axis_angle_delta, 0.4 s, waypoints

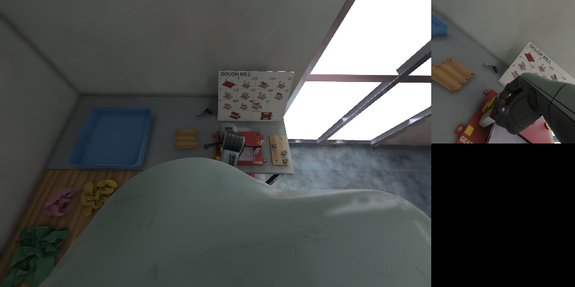R 447 -193 946, 0 1 -100, 94 -33 0, 18, tips 18 37 148, 32 74 149, 6 74 149, -13 52 67. Base. Camera 89 -21 1699, 43 -16 -89, -34 -94 0

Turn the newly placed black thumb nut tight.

position: 0.0 0.0 0.0; rotation: -0.01 0.01 -1.00 29.0; gripper: 0.4; thumb: 1.0 3.9 -1.7; index: -0.5 -2.0 -0.8; middle: 0.1 -1.7 -0.8; ring: 0.0 0.0 0.0
base: 0.0 0.0 0.0
